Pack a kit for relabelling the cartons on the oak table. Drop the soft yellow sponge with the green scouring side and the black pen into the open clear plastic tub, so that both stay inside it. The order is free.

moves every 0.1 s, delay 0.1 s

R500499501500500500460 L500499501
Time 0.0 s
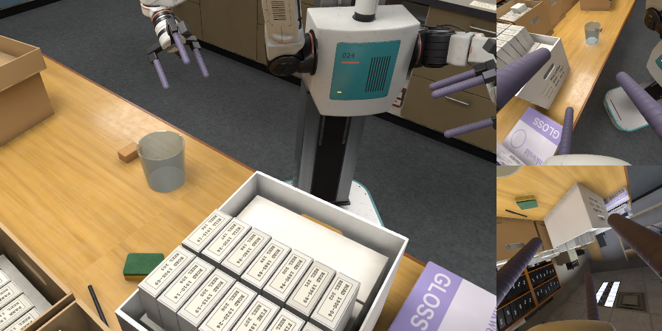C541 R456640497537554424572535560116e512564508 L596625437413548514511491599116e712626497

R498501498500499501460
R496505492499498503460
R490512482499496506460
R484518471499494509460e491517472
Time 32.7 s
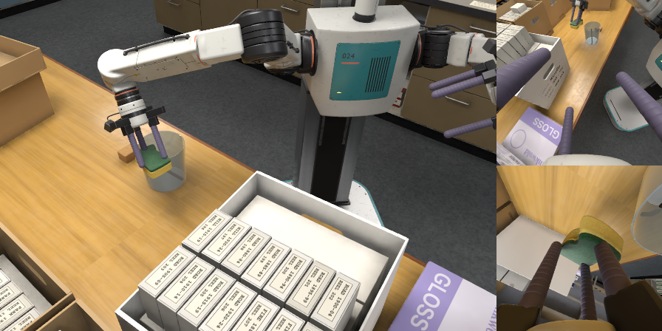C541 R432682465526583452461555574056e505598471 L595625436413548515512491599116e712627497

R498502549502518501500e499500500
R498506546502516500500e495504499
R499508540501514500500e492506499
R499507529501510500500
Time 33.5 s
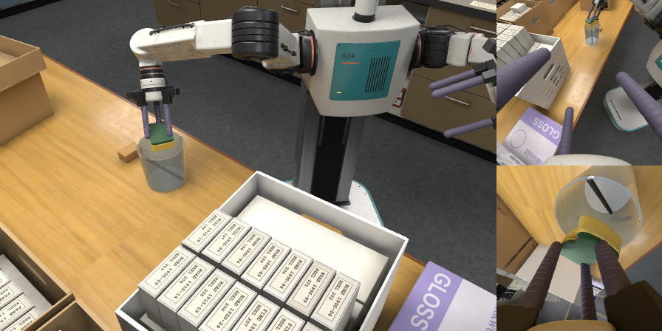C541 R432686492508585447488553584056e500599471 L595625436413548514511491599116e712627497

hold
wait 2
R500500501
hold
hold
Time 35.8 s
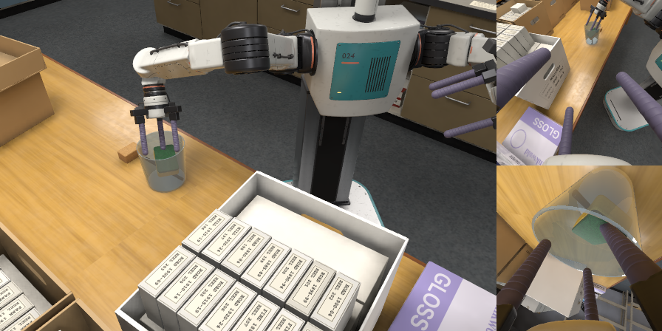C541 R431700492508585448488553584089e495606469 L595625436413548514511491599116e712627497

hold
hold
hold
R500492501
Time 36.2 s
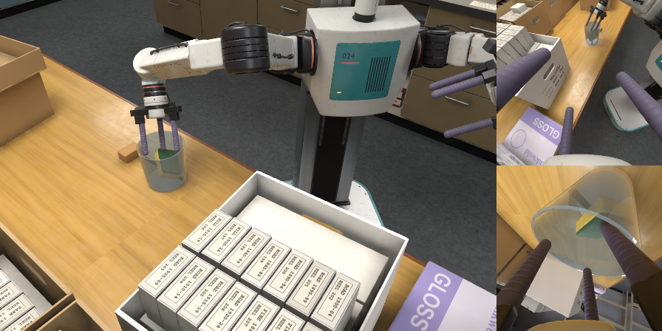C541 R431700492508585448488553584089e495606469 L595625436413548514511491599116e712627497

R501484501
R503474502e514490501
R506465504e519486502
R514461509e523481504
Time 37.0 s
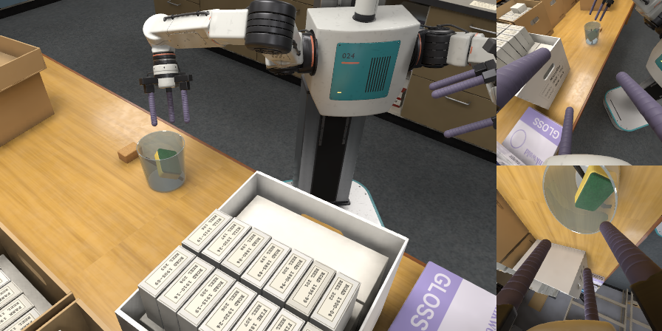C541 R445675499507585448488553584089e512594472 L596625437413548515512491599116e712627497

R532480518e524491504
R523486514e517495503
R514492510
R507496505
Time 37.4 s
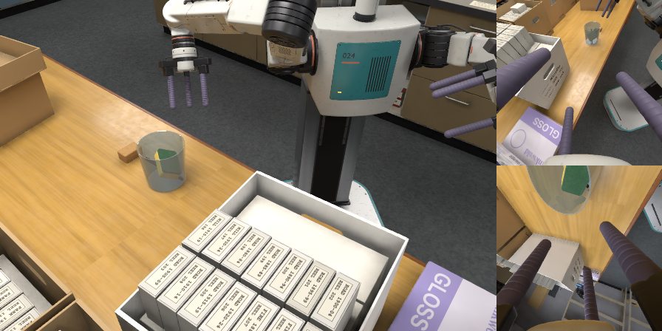C541 R455668505507585448488553584089e519591474 L596625436413548515511491599116e712627497

hold
hold
hold
hold
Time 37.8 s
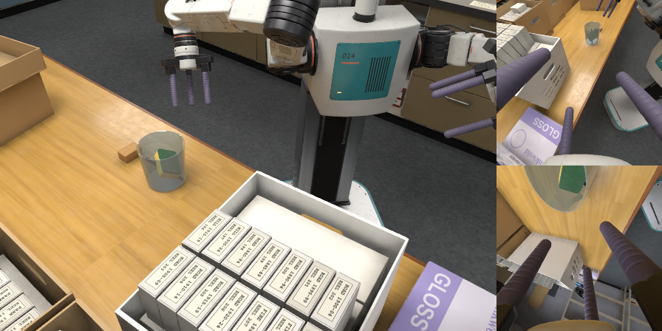C541 R456668505508585448488553584089e520590474 L596625436413548514511491599116e712627497

hold
hold
hold
hold
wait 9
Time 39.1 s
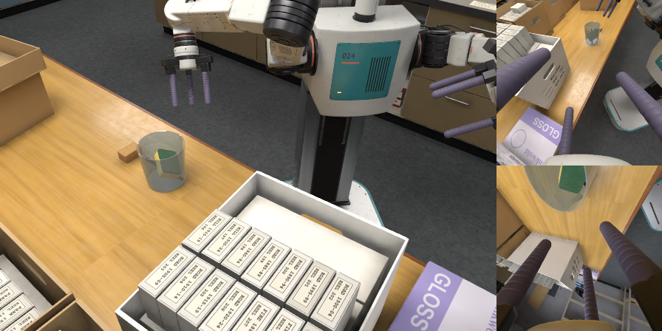C541 R456668505508585448488553584089e520590474 L596625436413548514511491599116e712627497

done
